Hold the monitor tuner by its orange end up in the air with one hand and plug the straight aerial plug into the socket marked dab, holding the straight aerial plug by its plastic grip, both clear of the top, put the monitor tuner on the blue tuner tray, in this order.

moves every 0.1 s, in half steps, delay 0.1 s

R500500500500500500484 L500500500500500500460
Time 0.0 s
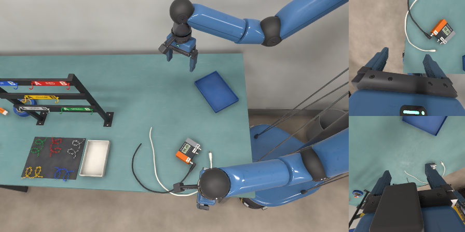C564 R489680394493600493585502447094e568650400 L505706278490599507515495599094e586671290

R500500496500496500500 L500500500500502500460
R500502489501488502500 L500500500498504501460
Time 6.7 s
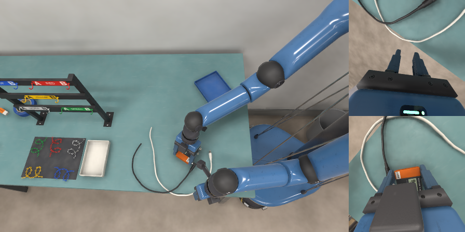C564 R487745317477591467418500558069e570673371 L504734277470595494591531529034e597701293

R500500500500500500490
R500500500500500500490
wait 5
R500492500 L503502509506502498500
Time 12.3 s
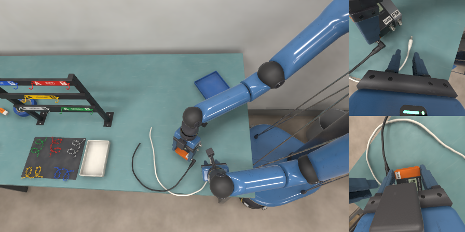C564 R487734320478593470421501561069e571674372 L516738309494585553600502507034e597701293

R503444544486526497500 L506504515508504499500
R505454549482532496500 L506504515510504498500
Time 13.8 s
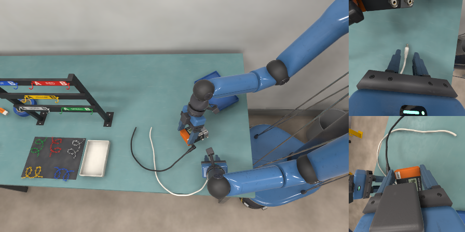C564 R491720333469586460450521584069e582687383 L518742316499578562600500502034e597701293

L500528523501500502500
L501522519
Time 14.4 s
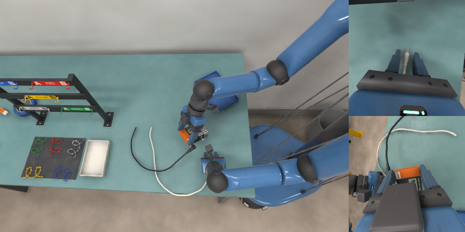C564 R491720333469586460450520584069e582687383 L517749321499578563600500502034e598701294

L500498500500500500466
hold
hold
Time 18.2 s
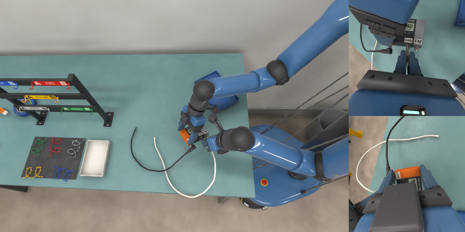C564 R491720333468586461450520584069e582687383 L511721326457586527585529543011e608702296

hold
R505496496497502499500 L499500503
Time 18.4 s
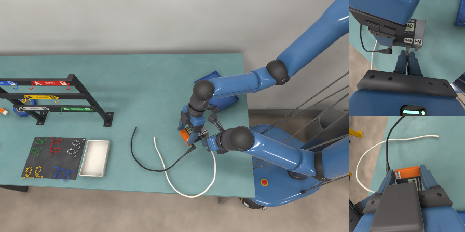C564 R491720333468586461450520584069e582687383 L511721326457586526585529543011e607702296

R505496496497502497500 L496500506501500502500
R506496493 L495500508
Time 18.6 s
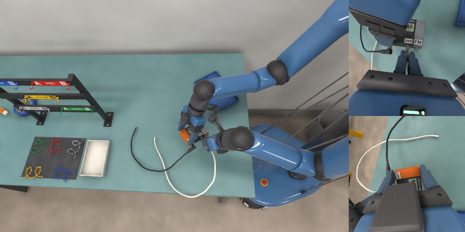C564 R491720333468586460450520584069e583687384 L511721326457587526585529543011e607702296

R507496491496504495500 L493502511503500501500
R509496490 L492502514
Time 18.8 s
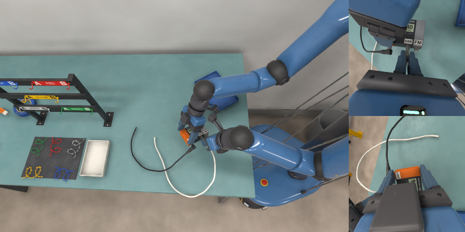C564 R491720333468586461450520584069e583687384 L510721327457587526585529543011e607702296

R510494488495504493500 L491502516503502503500
hold
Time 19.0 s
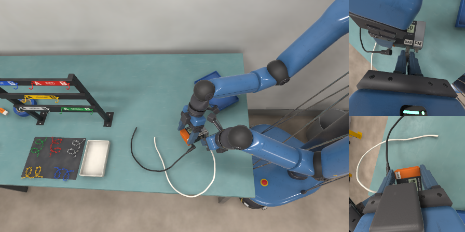C564 R491720333468586461451520585069e583687383 L510721327457587526585529544011e607702296

R510494488493502494500
R507494489494502496500 L495500508
R505496492497500497500 L496500506
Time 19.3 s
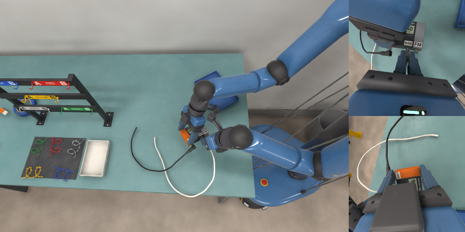C564 R491720333468586461451520585069e583687383 L510721328457587526585529543011e607702296

R503498497497500499500 L499500503501500502500
R500498500499500498500 L501498502
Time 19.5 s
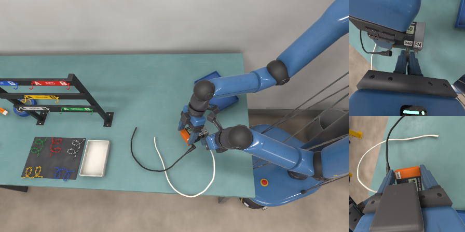C564 R491720333468586461450520585069e583687383 L510721328457586527585529543011e607702296

R499498503500498500500 L502498499500502500500
R499498503
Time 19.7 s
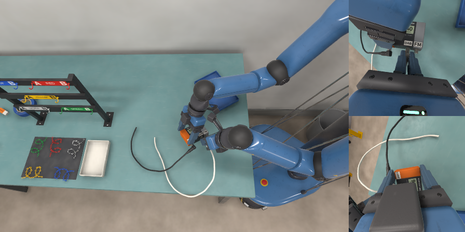C564 R491720333468586461450520584069e582687383 L510721328457586526585529544011e607702296

R500500504501500502500
hold
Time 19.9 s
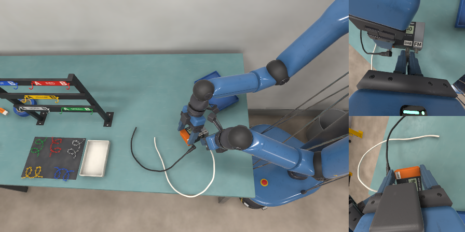C564 R491720333469586460450521584069e582687384 L510721328457586527585529543011e607702296

hold
R501498502 L502498499
R500498500500500500500 L500498500500498500517
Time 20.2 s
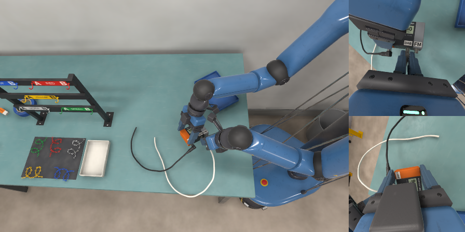C564 R491720333468586460450520584069e583687384 L510721328457586527586529543011e607702296

hold
hold
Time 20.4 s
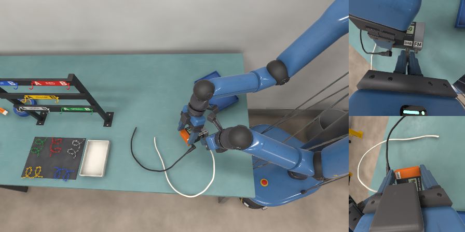C564 R491720333468586460450520584069e583687384 L510721328457586527585529544011e607702296

hold
hold
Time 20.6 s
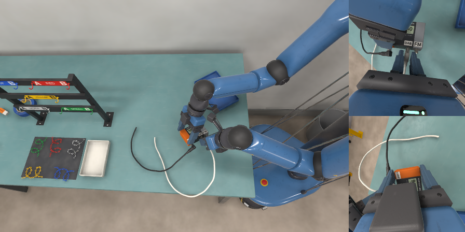C564 R491720333468586460450520584069e583687384 L510721328457586527585529544027e607702296

hold
L502498499
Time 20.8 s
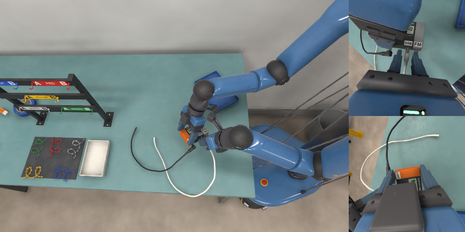C564 R491720333468586460450520584069e583687384 L510721328457586527585529544028e607702296

L508488497
L512476493
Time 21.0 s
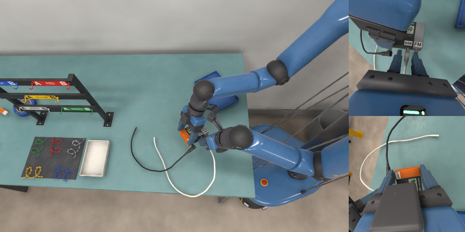C564 R491720333468586460450520584069e583687384 L510721327457586527585529544028e607702296

L520456484
L527438475496500500500
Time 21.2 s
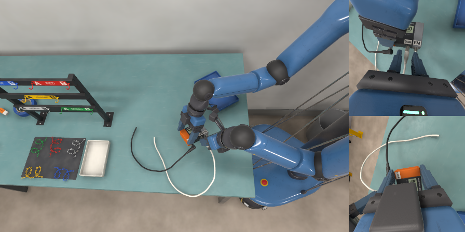C564 R491720333468586460450520584069e583687384 L512717326457586527585529544028e607702296

L523434464482496502500
R503498501 L514438457472494504500
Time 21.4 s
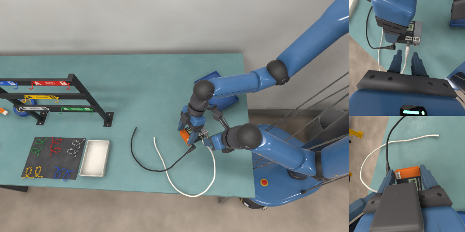C564 R491720333468586460450520584069e583687384 L515710323456587524585531543028e607702296

R505498509 L507454467478494504500
R507500519502502499500 L506472481490496502500
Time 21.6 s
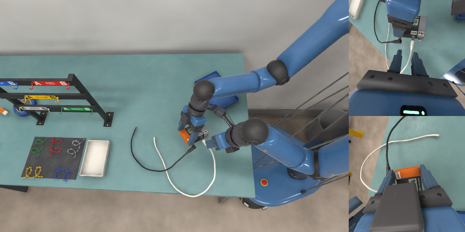C564 R491720333468586460450520584069e583687384 L516703319454588514583537542028e604702297

R511502536504502499500 L503486490496498500500
R518504553504500499500
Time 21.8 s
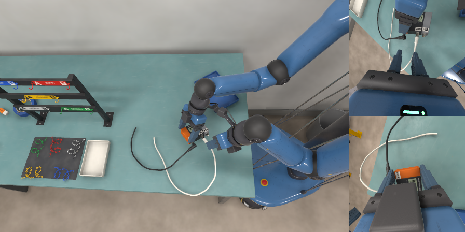C564 R492721336468587461450519585069e584688384 L516701317454588511582538542028e603702297

R524504572506500498500
R527504586506500500500
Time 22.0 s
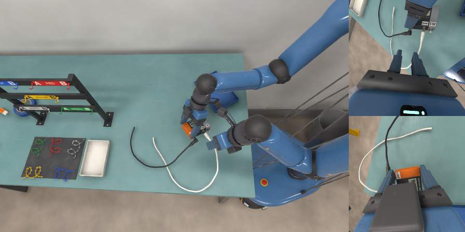C564 R494721342468587463450518585069e586689387 L516701317454588511583538542028e602702297

R530506593506500500500
R531506595508502499500
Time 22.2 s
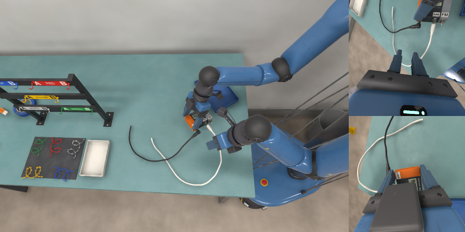C564 R497722352468588465450516585069e589692390 L516701317454588510583538542028e602702297

R531506595508502499500
R531506595508500499500
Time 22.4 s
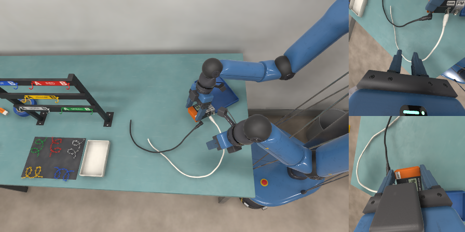C564 R500723363468589468451513586069e593694394 L516701317454588510583538542028e602702297

R531506595508500499500
R532506597508502499500
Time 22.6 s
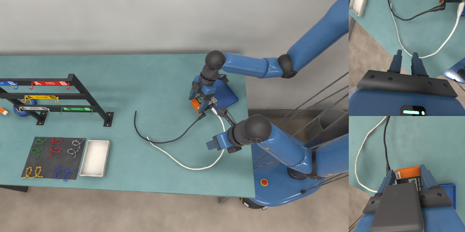C564 R504723373468590470451511586069e597696397 L516701317454588510583538542028e602702297

R532508597508502499500
R531508595508500499500
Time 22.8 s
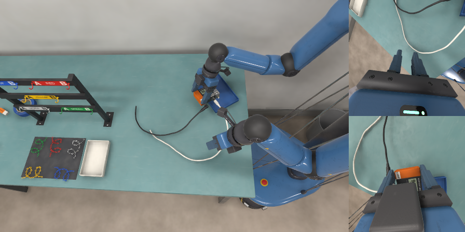C564 R507724384468591473451509587069e601697400 L516701317454588510583538542028e602702297

R529512585510500498500
R523514573510502498500
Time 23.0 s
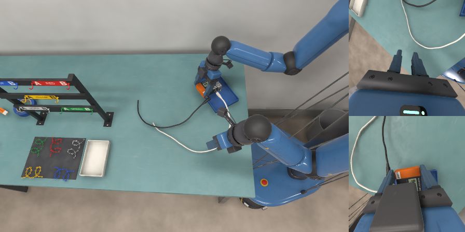C564 R511725394468592476451506587069e604698403 L516701317454588510583538542028e602702297

R515516548510502498500
R509514524508502499500
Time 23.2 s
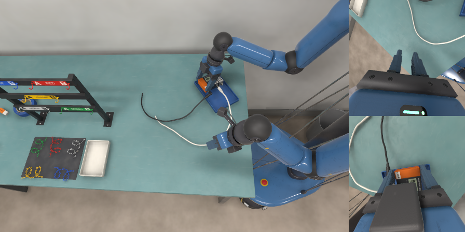C564 R513727402468593479452503587069e606699404 L516701317454588510583538542028e602702297

R504508511
R501500504502500499500
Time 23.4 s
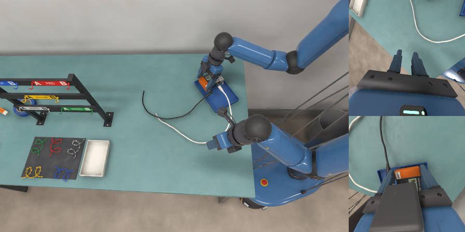C564 R514729404469593482452501588069e607699404 L516701317454588510583538542028e602702297

hold
hold
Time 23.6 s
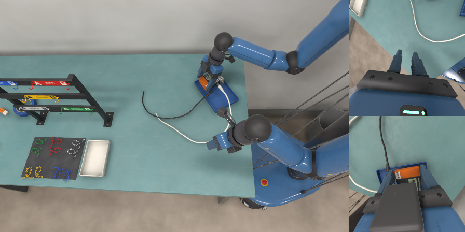C564 R514729404469593483452500588069e607699404 L516701317454588510583538542028e602702297

R502508499
R503520501
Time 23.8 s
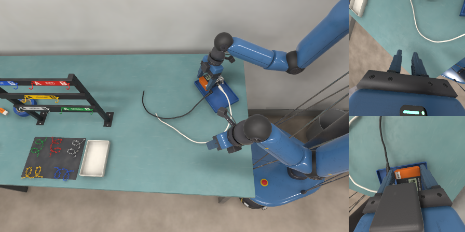C564 R514729404469593483452500588069e607699404 L516701317454588510583538542028e602702297

R508532505
R514540508
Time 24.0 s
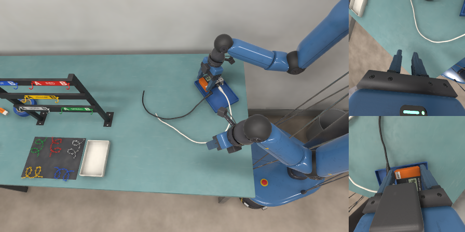C564 R514732404469593482452500588069e608699404 L516701317454588510583538542028e602702297

R515542507
R513538506
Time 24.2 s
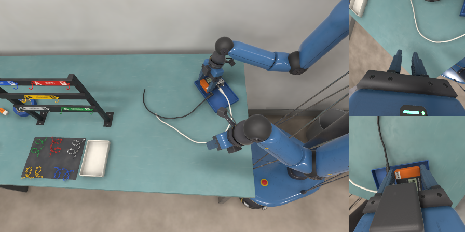C564 R515737405469593482452500588069e610700404 L516701317454588510583538542028e602702297

R508530505
R506524504
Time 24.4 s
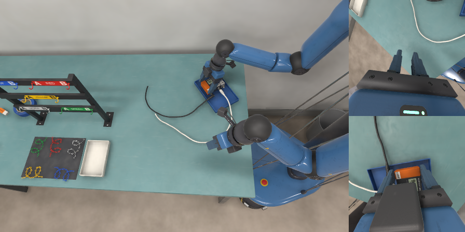C564 R517741405469593482452500588069e612700404 L516701317454588510583538542028e602702297

R503516501
R500508500
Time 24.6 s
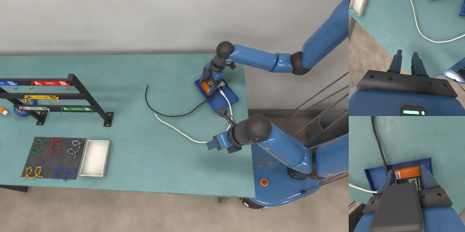C564 R517744406469593482452501588069e613701404 L516701317454588510583538542028e602702297

hold
hold
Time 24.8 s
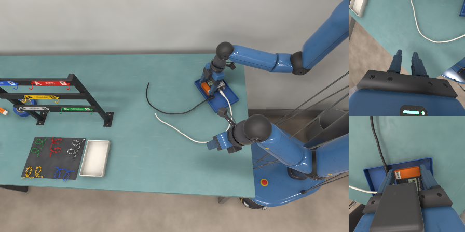C564 R517744406469593482452501588069e613701404 L516701317454588510582538542028e602702297

hold
R500502500500500500510
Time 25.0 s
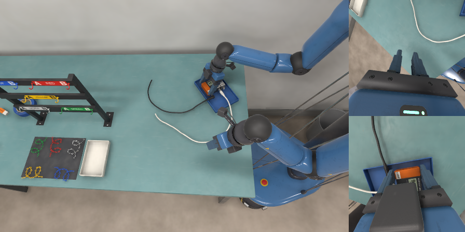C564 R517744406469593482452501588069e613701404 L516701317454588510582538542028e602702297

R500502500501500502509
hold
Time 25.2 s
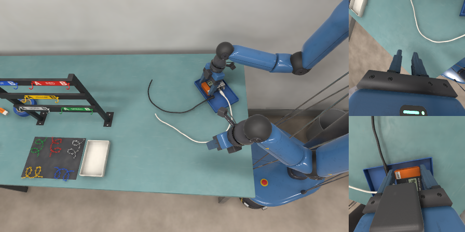C564 R517744406469593482452500588069e613701404 L516701317454588510582538542028e602702297

hold
hold
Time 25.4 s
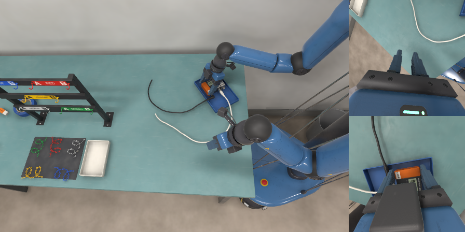C564 R517744406468593483452500588076e614701404 L516701317454588510582538542028e602702297

hold
hold
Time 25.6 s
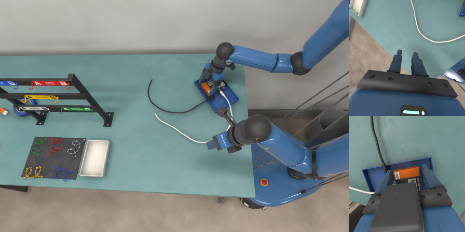C564 R517745406468593483452500588078e614701404 L516701317454588510583538542028e602702297

R503492501
R503480503
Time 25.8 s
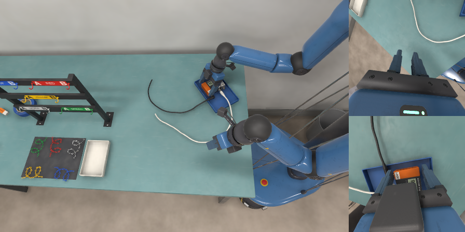C564 R517745406468593483452500588078e614701404 L516701317454588510583538542028e602702297

R506456504502500499500
R511430507504500499500
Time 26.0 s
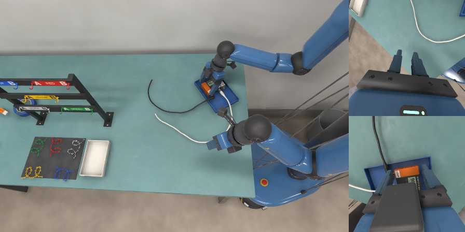C564 R518742406468593483452500588078e614701404 L516701317454588510582538542028e602702297

R514418510511502500500
R513416512521504499500
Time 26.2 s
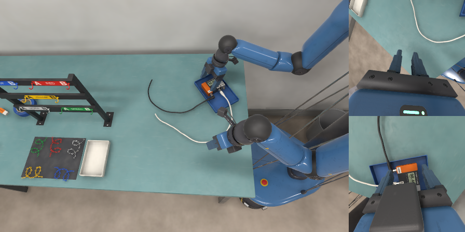C564 R519733407468594485452498588078e613701404 L516701317454588510583538542028e602702297

R510430509519504499500
R507452506511502500500
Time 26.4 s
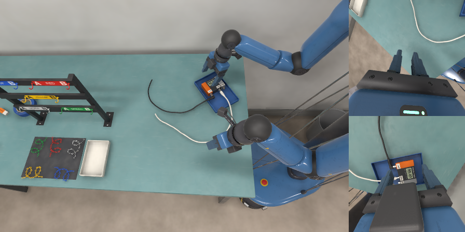C564 R520724408468595493453491588078e612700404 L516701317454588510582538542028e602702297

R503476503
R501492502
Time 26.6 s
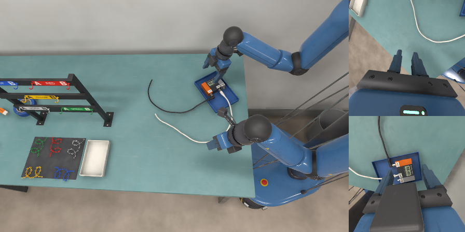C564 R521720409468595496454488588078e611700403 L516701317454588510583538542028e602702297

hold
hold
